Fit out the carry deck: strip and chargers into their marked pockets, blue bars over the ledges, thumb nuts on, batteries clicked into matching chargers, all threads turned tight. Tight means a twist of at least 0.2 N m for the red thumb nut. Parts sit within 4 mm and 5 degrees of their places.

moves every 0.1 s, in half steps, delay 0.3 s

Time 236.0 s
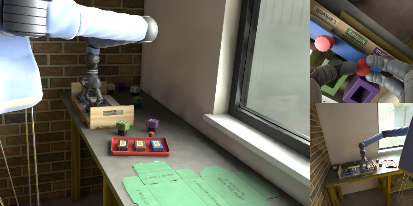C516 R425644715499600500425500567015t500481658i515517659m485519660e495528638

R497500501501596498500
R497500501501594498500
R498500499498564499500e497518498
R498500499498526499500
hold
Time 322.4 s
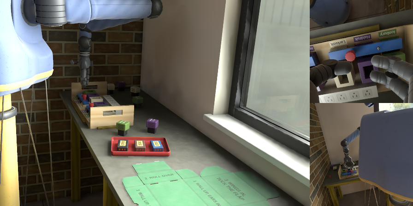C516 R405628768500600500483499599033t500472658i515527660m485527660e499505734

R484494549500464500500
R485494552503466499500
R485496552503466499500
R486496550500464500500
R484496549500464500500
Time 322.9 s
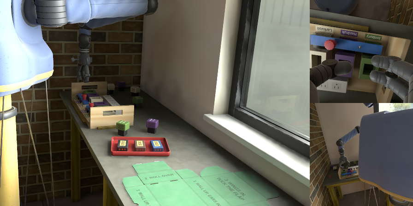C516 R401626783499600499450500587033t500472658i515527660m485527660e493502741

R484496549503466499500e475490522
R484496549503466499500e472486523
R485494552502464501500
R485494552500464500500
R486496550500466500500
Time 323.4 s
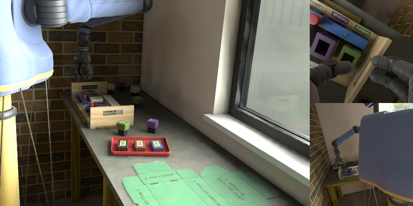C516 R398626796499600499426500567033t500472658i515527660m485527660e485500748

R486496550503464499500
R486496550503464499500
R483496551502466501500
R483496551500466500500e464490525
R484496549501464498500
